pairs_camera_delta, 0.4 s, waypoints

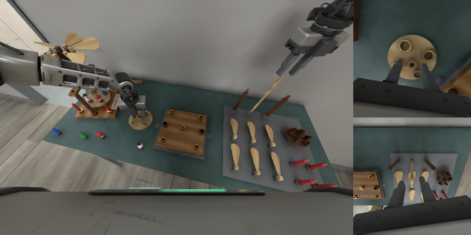R 382 -159 406, 0 55 84, 100 0 0, 34. L -189 -8 595, 0 54 84, 100 -7 5, 42. Base. Head 0 57. Camera 1333, 0 -55 -84

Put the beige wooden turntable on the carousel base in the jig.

R: position x=+0 y=+0 z=+0 rotation rx=+0.0 ry=-0.1 rz=+0.1 | L: position x=+0 y=+4 z=+9 rotation rx=-0.2 ry=+0.2 rz=+0.4 | base forward=+0 left=+0 turn_left=+0.0
